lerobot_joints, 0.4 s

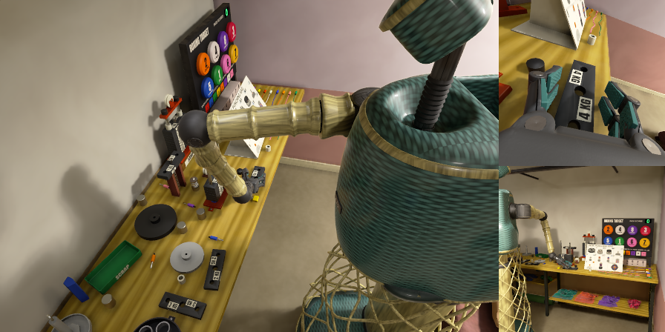R joints 89 4 -16 105 -90 -45 17, 423 -588 33, -26 -85 -45, -96 29 0, 76. Torso joints 836. Base. Camera 407 550 1194, 3 -72 -69, -100 3 -7
{"j1.pos": 89.4, "j2.pos": 4.0, "j3.pos": -15.8, "j4.pos": 105.4, "j5.pos": -89.6, "j6.pos": -45.5, "j7.pos": 17.3, "grip.pos": 68, "t1.pos": 835.6, "forward.pos": 0.0, "left.pos": 0.0, "turn_left.pos": 0.0}

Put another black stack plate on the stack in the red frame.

{"j1.pos": 89.2, "j2.pos": 4.2, "j3.pos": -15.7, "j4.pos": 105.1, "j5.pos": -89.7, "j6.pos": -45.6, "j7.pos": 17.3, "grip.pos": 32, "t1.pos": 835.5, "forward.pos": 0.1, "left.pos": 0.0, "turn_left.pos": 0.0}
